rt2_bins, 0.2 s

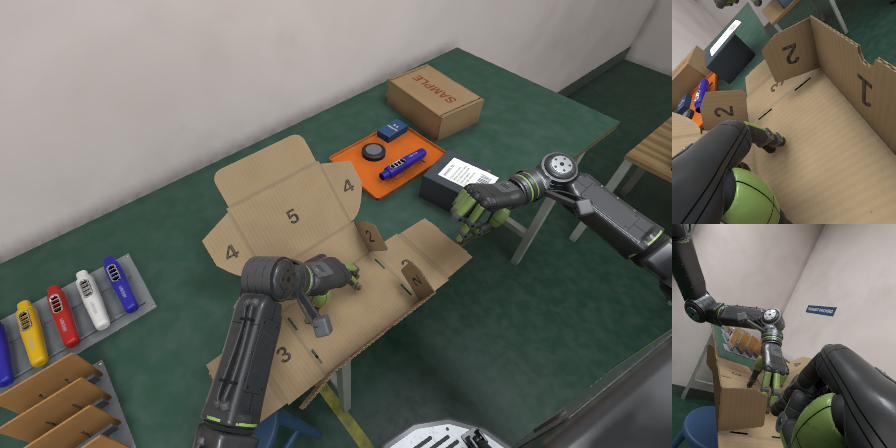R 392 -174 862, -5 72 -70, 25 68 69, 0, tips 21 44 80, 17 48 124, 6 43 74, -10 40 66, -22 38 59. L 451 76 765, 5 -2 -100, -18 98 -3, 96, tips 15 12 123, 24 -106 124, 6 -107 125, -10 -40 66, -22 -39 59. Base. Camera 117 237 1445, 56 -30 -77, -50 -87 -3

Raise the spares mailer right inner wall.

0 121 111 119 136 170 101 255 128 128 128 128 128 128 128 128 128 128 128 128 128 128 128 128 128 128 128 128 128 24 128 128 128 128 128 128 128 129 128 128 128 128 128 128 128 128 128 128
